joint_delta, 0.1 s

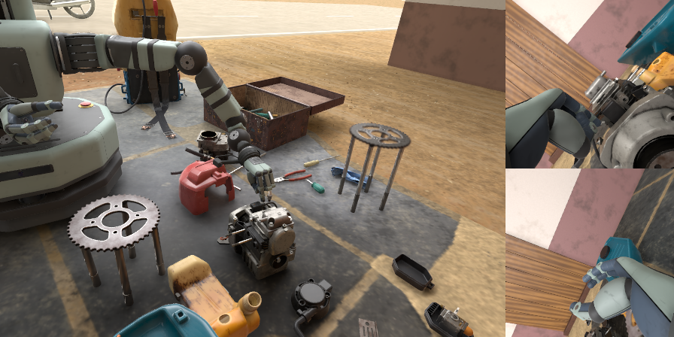R joints 60 8 90 121 -79 62 -63, 473 110 422, 48 83 29, 86 -37 -37, 34, tips 13 16 105, 19 63 105, 6 62 105, -9 34 55. L joints 103 55 -14 68 -60 18 -50, 543 537 155, 58 -2 -82, -82 3 -58, 0, tips 18 -37 68, 15 -40 105, 5 -37 62, -8 -34 56. Torso joints 17. Camera 1103 145 646, -73 46 -51, 50 86 6

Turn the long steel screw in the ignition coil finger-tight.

R500500500500501501501499t500499500i500500500m500500500r500500499 L484498510494499505501500t500500500i500500500m500500500r500500500
